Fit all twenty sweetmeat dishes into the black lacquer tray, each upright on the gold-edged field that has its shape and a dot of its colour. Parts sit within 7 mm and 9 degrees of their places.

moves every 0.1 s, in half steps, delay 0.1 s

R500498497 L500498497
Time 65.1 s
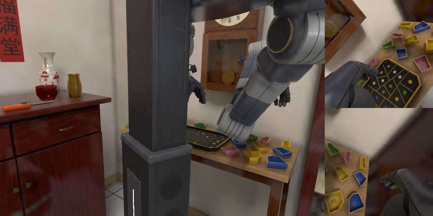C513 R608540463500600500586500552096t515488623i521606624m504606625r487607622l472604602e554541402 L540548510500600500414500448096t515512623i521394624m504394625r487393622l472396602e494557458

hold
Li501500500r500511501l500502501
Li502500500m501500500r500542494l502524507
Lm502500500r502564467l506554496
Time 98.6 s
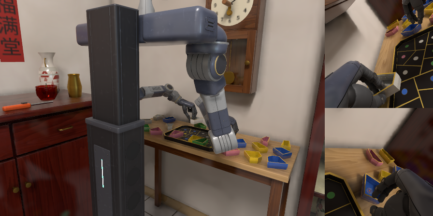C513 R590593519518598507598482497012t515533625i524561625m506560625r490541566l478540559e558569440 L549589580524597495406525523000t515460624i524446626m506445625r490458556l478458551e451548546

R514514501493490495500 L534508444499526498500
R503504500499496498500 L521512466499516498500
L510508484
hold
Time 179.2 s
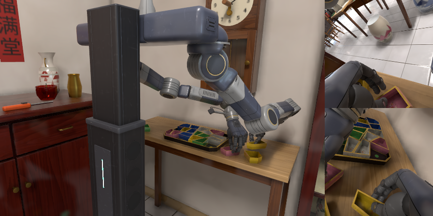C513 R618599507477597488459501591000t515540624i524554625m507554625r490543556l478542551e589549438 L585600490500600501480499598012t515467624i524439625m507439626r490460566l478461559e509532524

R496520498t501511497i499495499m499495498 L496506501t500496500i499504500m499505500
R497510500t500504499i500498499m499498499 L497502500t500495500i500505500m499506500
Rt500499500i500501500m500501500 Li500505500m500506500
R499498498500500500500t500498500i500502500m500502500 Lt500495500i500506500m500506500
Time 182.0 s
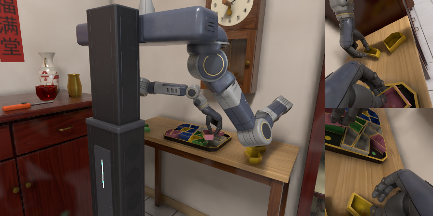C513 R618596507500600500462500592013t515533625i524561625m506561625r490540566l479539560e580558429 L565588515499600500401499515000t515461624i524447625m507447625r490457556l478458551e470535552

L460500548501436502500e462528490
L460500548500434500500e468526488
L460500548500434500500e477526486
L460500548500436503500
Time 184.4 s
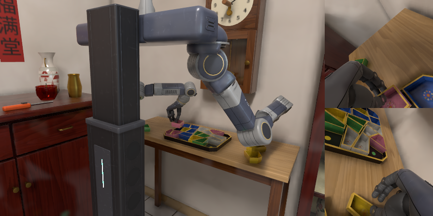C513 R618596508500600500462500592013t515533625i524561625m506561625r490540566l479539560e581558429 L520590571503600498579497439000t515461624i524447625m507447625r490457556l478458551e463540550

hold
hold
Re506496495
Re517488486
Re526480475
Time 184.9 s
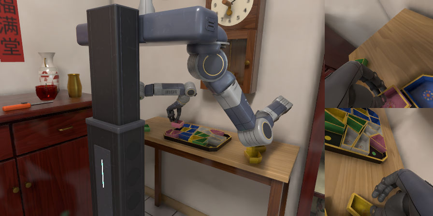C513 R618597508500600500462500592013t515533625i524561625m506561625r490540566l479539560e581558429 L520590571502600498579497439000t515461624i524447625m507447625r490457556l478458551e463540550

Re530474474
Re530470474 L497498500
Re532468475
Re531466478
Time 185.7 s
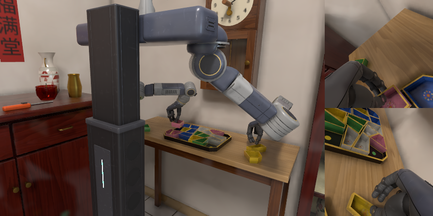C513 R618596508500600499462501592013t515533625i524561625m506561625r490540566l479539560e594545418 L520590571503600498579497439000t515461624i524447625m507447625r490457556l478458551e463540550

Re522464492 Lt500487495i499505498
R499498498
hold
hold
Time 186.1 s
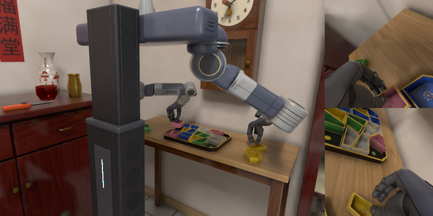C513 R618596508500600500462500592013t515533625i524561625m506561625r490540566l479539560e598538415 L520590571502600498579497439000t515461624i524447625m507447625r490457556l478458551e463540550

L499500498500500497500
R497502497 L496506498498500494500
R496506495 L494514500496500493500
R496510495 L496520498
R497512497 L497520500
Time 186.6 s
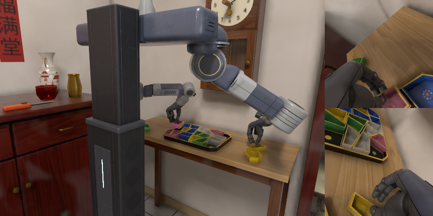C513 R618597507500600500462500592013t515533625i524561625m506561625r490540566l479539560e598539415 L520592571506600497579493439000t515461624i524447625m507447625r490457556l478458551e461541550

R499514498 L499524498
R500514500 L499528498
R499512498 L497526500
R497506500t500505500i500496500m500496500 L497520500t500490497i499503499m499505498
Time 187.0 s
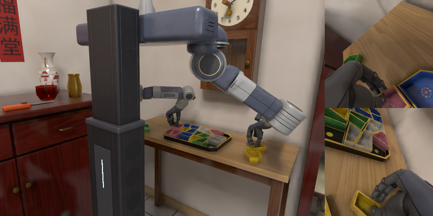C513 R618601507500600500462500592013t515533625i524561625m506561625r490540566l479539560e597540416 L520597571506600496579493439000t515461624i524447625m507447625r490457556l478458551e461544548

R497502500502500499500t500506500i500495500m500495500 L499512498t500497499i500501500m500502500
Ri500495500m500495500 Lt500501500i500499500m500499500
Rt500505500i500495500m500495500 Lt500502500i500497500m500497500
Rt500505500i500495500m500495500 Lt500502499i500495500m500496500
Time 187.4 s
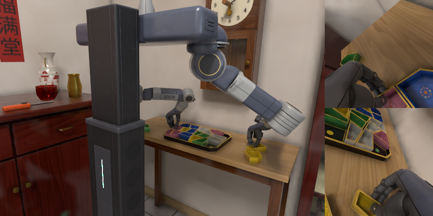C513 R618602507500600500462500592004t515538625i524556625m506556625r490540566l479539560e596541416 L520600571506600497579493439001t515463624i524447625m506447625r490457556l478458551e461544547

Rt500501500i499497500m500499500 Lt500503499i501494500m500495500
Rt500507497i499498498m500498498r500500499l500500499 Li501494501m501495501
Rt501513495i498496498m500496497r500500497l500500497 Lt500501500i501494501m501494501
R499498498t501516493i498494497m499494496 L496502498i501494502
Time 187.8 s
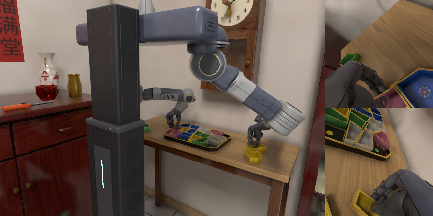C513 R618602507500600500462500592001t515538625i524554626m506555626r490540566l479539559e596541416 L520600571506600497579493439006t515466623i524445623m506444624r490457556l478458551e461544547

R497486500t501514495r500500497 L496496498i501493502m500495502
R497472500i499492497m499493497r500500497l501501497 L496486498m500496502
R497458500e512478495 L497476500
R494450500500498500500t502514495r500500497e515474495 L494470500i500501500r500501502l500500502
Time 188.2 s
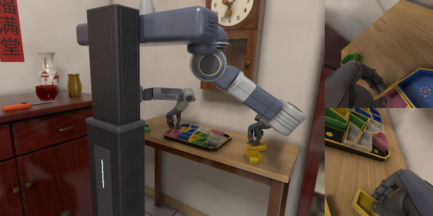C513 R618599507500600500462500592000t515540624i523554625m506554625r490540562l479539556e597540415 L520599571506600497579493439012t515466624i525438625m507439625r490457556l478458551e461544548

R483454502500488500500r500500497l500500498 L483474502t500501501i499502500m500501500r500502506l501502505
R468464506500476500500 L468480506501498502500r500502504l501503505
R447476512498460501500i498494498r500501497l500500498 L448484510501494502500r500502506l501502505e460496506
R427484516498448501500 L428490515501494502500r500501505l500500503e443498504
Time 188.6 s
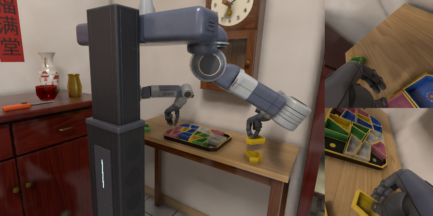C513 R614590508500600500453500588000t515540624i524554625m506554625r491540559l479540553e599536415 L517593572506600497579494439012t515466624i524439625m507439626r490458560l478460555e458543549

R409490520500442500500 L414496519501494502500r500501505l500500502e429504498
R399496524499438498500i498493497r499501499l500501499 L404500520501492504500r500500502l500500502e423506490
R396498524499436498500 L399500521501492504500r500500501e420502484
R395498522500438500500 L399500521501492504500e420498482
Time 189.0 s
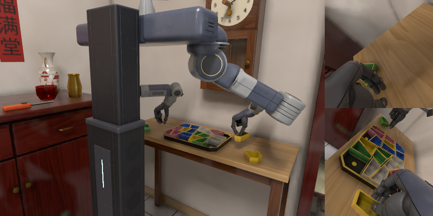C513 R596588512501600500420501560000t515540624i524554625m506554625r490541557l479540552e601534425 L499592576504600498583495444012t515467625i524440625m507440626r490460565l478461558e443544548

R396498524500438500500r500501499l500501499 L399500521501492504500e422496477
R396498524500438500500 L401498520503492503500e428494475
R398500523500438500500 L412502518501492502500e438494474
R398500523502438499500 L425508515500494503500e452496478
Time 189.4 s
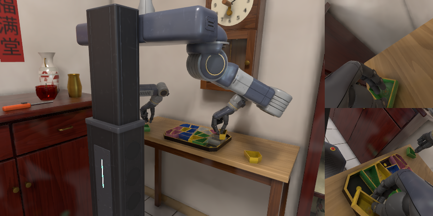C513 R573588518501600500401501516000t515540624i523554625m506554625r490542556l478542551e599532442 L476592581502600500586498449012t515467625i524440625m507440626r490460566l478461559e425543543

R398498523502438499500 L445516510501496504500e469500482
R398498523500438500500 L467522508503496503500e484504488
R398498523500438500500 L486516502
R399500521502438499500
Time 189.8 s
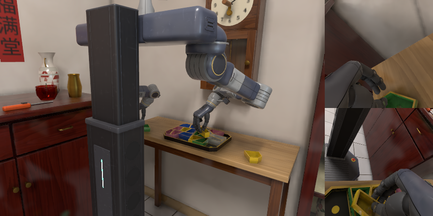C513 R550588524502600501405502468000t515540624i523554625m506554625r490542556l478542551e591529462 L464596584500600500588500452012t515467625i524440625m507440626r490460566l478461559e417543538

R409500518502440499500e425478584 L500498497500500500500
R422502514502446499500e424478574
R445506510502458499500
R467512505500472500500
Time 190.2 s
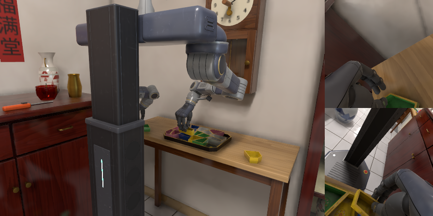C513 R530588529502600502429503430000t515540624i523554625m506554625r490542556l478542551e575525481 L463597584500600500588500452012t515467625i524440625m507440626r490460566l478461559e416543538

R484508500500488500500
hold
hold
hold
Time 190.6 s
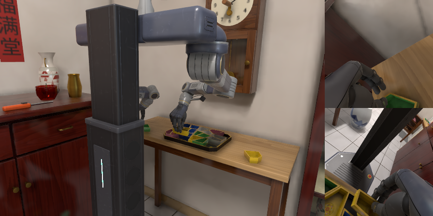C513 R525590530502600502439503421000t515540624i523554625m506554625r490542556l478542551e568525485 L463597584500600500588500452012t515467625i524440625m507440626r490460566l478461559e416543538

hold
hold
R502498496 L502498496
R503498495
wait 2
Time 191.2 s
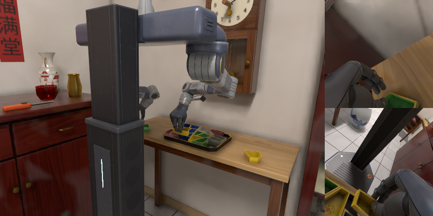C513 R525590529502600502438503421000t515540624i523554625m506554625r490542556l478542551e569525484 L463597584500600500588500452012t515467625i524440625m507440626r490460566l478461559e416543538

hold
R502508496501498502500 L499504496
R503514492501498504500 L500508494
R503518492 L500510497
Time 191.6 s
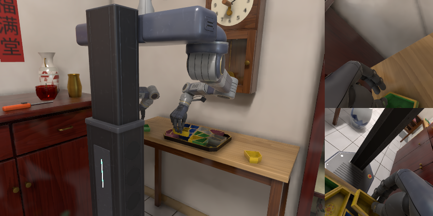C513 R526591529501600503439503421000t515540624i523554625m506554625r490542556l478542551e569526484 L463597584500600500588500452012t515467625i524440625m507440626r490460566l478461559e416543538

R502520496 L500510497
R500524497 L500512497
R499526498 L499514498
R500526497 L500512497
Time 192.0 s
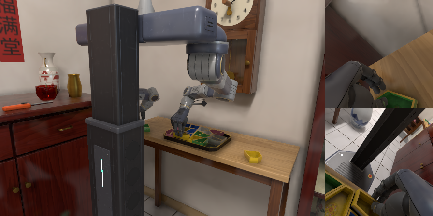C513 R526596529500600503439502421000t515540624i523554625m506554625r490542556l478542551e568528483 L463600584500600500588500452012t515467625i524440625m507440626r490460566l478461559e417545537

R500522497t500511496i499495498m500495498 L500508497t500495500i500505500m499505500
R500512497t500504499i500498499m500498499 Lt500494500m499506500
Rt500499500i500501500m500501500 Lt500494500i500506500m500506500
Rt500498500i500503500m500503500 Lt500494500i500506500m500506500
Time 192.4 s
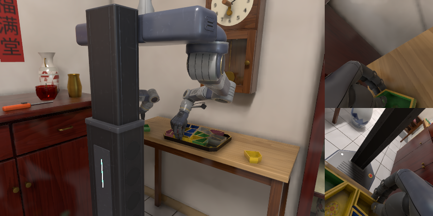C513 R526600528500600503439502421000t515539625i524553625m506554625r490542556l478542551e567530483 L463602584500600500588500452003t515462625i524444626m506444626r490460566l478461559e417545537

Rt500498499i500505500m500504500 Lt500497499i500503500m500501499
Rt500497499i500506500m500505500 Lt501493497i499502498m500503497
R500504497t500496500i500507502m500506501r500500503l500498504 Lt502487495i498504497m500505496r500500497l501500497
Ri500508502m500507501r500499504l500499503 Lt502485494i498506497m499507496
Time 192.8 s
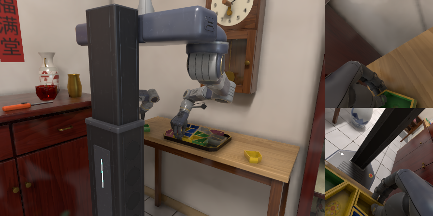C513 R526600529500600503439502421005t515536624i523556623m506557624r490542556l478542551e567530483 L463602584500600500588500452000t515461624i524446625m506446625r490460566l478461559e417545537

Ri501508502r500498507l501498506 L500496497m499507497
R499496496i501509502m501505501r500499504l501499503 L500484497r500500497l501500498
R499486496i501509503r500500504l500500502 L500472497l501500498
R500476497i501502501m500499500r500500502l500500502e508486503 L500458497r500500497l500500498e498484513
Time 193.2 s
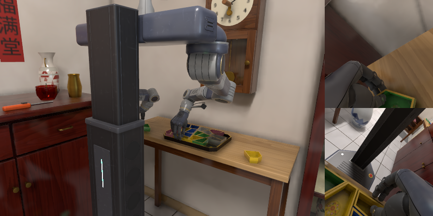C513 R526599529500600503439502421015t515533624i524563625m506563625r490541562l479539556e567530483 L463600584500600500588500452000t515460624i524446625m506446625r490460562l479460556e417545537

R502472496501502502500i500497500m500497500r500500502e511484501 L503450497500502500500r500500497l500500498e497480515
R508474493501512502500i500495499r500500502 L518454493500512500500e500482516
R514478488500526500500r500500502l500500502 L535464485499524498500r500499497l500499498e506484516
R525484483500542500500 L560474480499538498500e514486519
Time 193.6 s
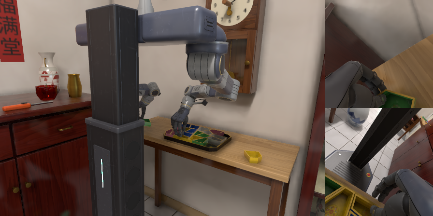C513 R527594528500600503434502425013t515533625i524561626m506561625r490541565l478539558e571528482 L466591583500600500585500447000t515460624i524446625m506446625r491460559l479460554e416542539

R534490478500554500500r500499501 L583482476499550498500e524486524
R543494473498560501500 L603490469499558498500r499499499l500499499e537488531
R548498469498564501500l501500500 L615494464497560497500e549488535
R549500471500566500500 L617496464497562497500e556488534
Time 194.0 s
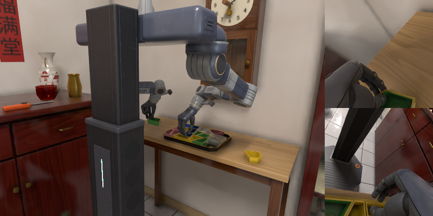C513 R535592523501600502409502458013t515533625i524560626m506561625r490540566l478539559e584531470 L486588577501600498558498418000t515460624i524446625m506446625r490459557l478459552e422539545

R549498471500566500500 L617498464497562497500r500499499l500499499e560488530
R548498469501566502500 L617498464497560497500e565486529
R548500469501564502500 L617498464499560498500e568484526
R549500471498564501500 L617500464497562500500e569484522
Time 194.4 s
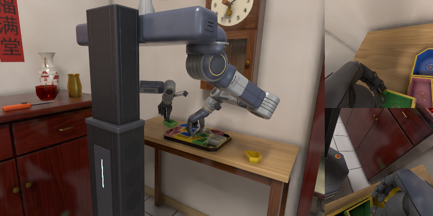C513 R546592517502600502400501508013t515533625i524560626m506561625r490540566l479539559e594537448 L512588570501600496514495401000t515460624i524446625m506446625r490458556l478458551e435536552

R549498471498566501500 L617500464496562498500e570484516
R549500471500566500500 L619498466496562498500e571482512
R546500471500564500500 L619498466497562500500e574480510
R546498471500564500500 L619498466497560500500e578480504
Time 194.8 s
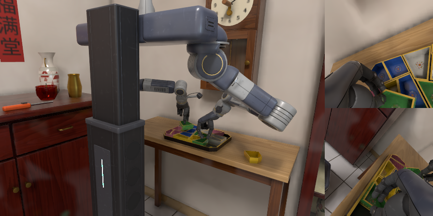C513 R557592511502600501417501555013t515533625i524560626m506561625r490540566l479539559e597541426 L538588562497600493467492406000t515460624i524446625m506446625r490458556l478458551e451532556

R549498471500566500500 L619498466497560500500e578480498
R549500471500566500500 L617498467497562500500e581480493
R546500471498566501500 L617498467497562500500e585480485
R547498472498566501500 L618496469499560498500e590482475
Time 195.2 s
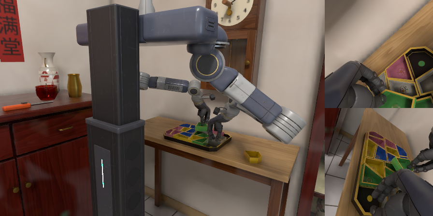C513 R568592505501600500454500589013t515533625i524560626m506561625r490540566l479539559e593544408 L565588554492599494428490432000t515460624i524446625m506446625r490458556l478458551e469527556

R547498472500564500500 L616498469499560498500e592484465
R546500471500564500500 L604498471498558501500
R546500471500566500500 L590498475498554501500t501487495m500505498r500499500
R546500473500566500500 L562504483499540498500
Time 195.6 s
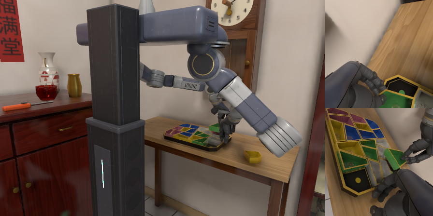C513 R579592498500600500502500600013t515533625i524560626m506561625r490540566l479539559e583550396 L589588547488599497405487470000t515460624i524446625m506446625r490458556l478458551e490523548

R546498473499566498500 L535510491499526498500
R546498473499566498500 L513508499500512500500
R546498473500566500500
R547500472500566500500 L497498500500500497500
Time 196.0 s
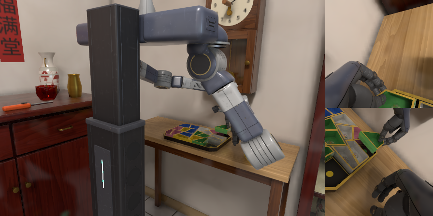C513 R590592493500600500551500586013t515533625i524560626m506561625r490540566l479539559e571558393 L597590545487599499402487487000t515460624i524446625m507446625r490457556l478458551e500523540

R546500471499566498500
R546500471499564498500
R547498472500564500500e482522540
R547500472500566500500e493518543
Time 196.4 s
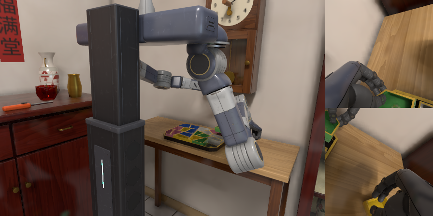C513 R601592486499600500586500551013t515533625i524560626m506560625r490540566l479539559e561565399 L597589545488599499402488487000t515460624i524446625m507446625r490457556l478458551e500524540

R545500472499566498500e501512544
R540502476499562498500e513504542
R534506481500556500500e520500535
R524516485500544500500e515500527
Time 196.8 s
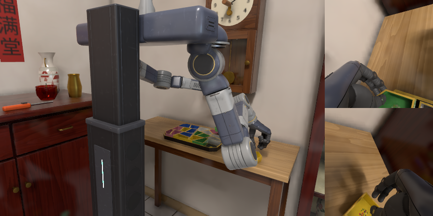C513 R611593481499600500600501504013t515533625i524560626m506560625r490540566l479539559e560568407 L597589545488599499402488487000t515460624i524446625m507446625r490457556l478458551e500524540

R515524490499528498500e506500516 L497498500498500501500
R506516495499514498500e502500506
R499504498 L496496498500500500500
hold
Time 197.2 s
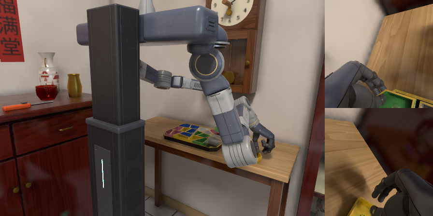C513 R614597479500600500599500485013t515533625i524560626m506560625r490540566l479539559e562568411 L597590545488599498402487487000t515460624i524446625m507446625r490457556l478458551e500524540

hold
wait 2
L497498500
R496498501 L496498501
hold
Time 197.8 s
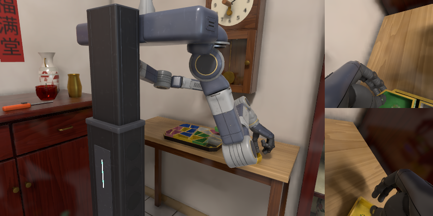C513 R614597479500600500599500485013t515533625i524560626m506560625r490540566l479539559e562568411 L597589545488599498402488487000t515460624i524446625m507446625r490457556l478458551e500524540

hold
hold
Re518492493
R497498500e545478482 L497496500
Re564464476
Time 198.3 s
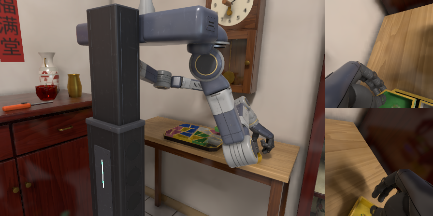C513 R613597479500600500599500486013t515533625i524560626m506560625r490540566l479539559e563567411 L597589545488599498402488487000t515460624i524446625m507446625r490457556l478458551e500524540

Re568454478
Re568448481
Re568444486
Re567442492
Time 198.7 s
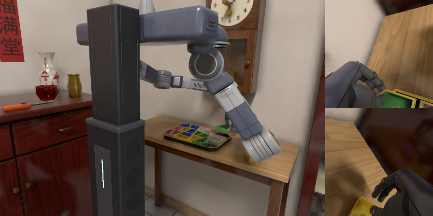C513 R614597479500600500599500485013t515533625i524560626m506560625r490540566l479539559e577558406 L597589545488599498402488487000t515460624i524446625m507446625r490457556l478458551e500523540

Re564438497
Re561432503
R497498500e556428507
Re553426512
